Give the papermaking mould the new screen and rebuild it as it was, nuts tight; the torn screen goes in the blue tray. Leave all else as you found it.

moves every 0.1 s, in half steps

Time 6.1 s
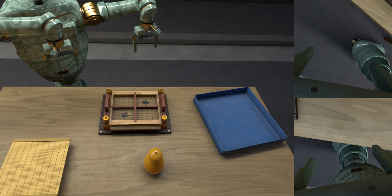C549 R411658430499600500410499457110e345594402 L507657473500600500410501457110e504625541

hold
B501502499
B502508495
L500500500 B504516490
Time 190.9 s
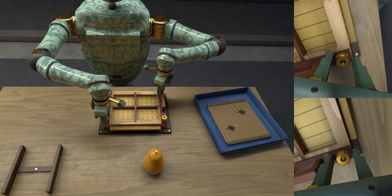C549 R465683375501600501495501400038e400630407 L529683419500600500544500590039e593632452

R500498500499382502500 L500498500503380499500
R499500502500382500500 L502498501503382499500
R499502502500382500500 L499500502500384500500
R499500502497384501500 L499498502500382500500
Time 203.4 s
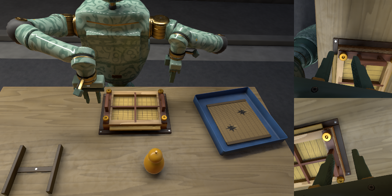C549 R453658381501600499400501494038e388601416 L541658420500600500491500400041e596631458

R475474513502500501500 L525474502
R489488506 L513488501
R495498502
hold
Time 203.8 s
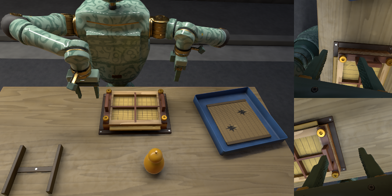C549 R449655383500600499400500494060e385599418 L545655420500600500491500400060e597627462

hold
hold
hold
hold
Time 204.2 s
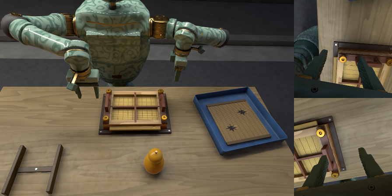C549 R449655383500600500400500494060e385599418 L545655420500600500491500400060e597627462

hold
hold
hold
hold
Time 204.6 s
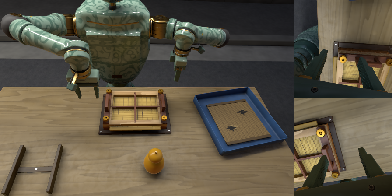C549 R449655383500600500400500494060e385599418 L545655420500600500491500400060e597627462

done
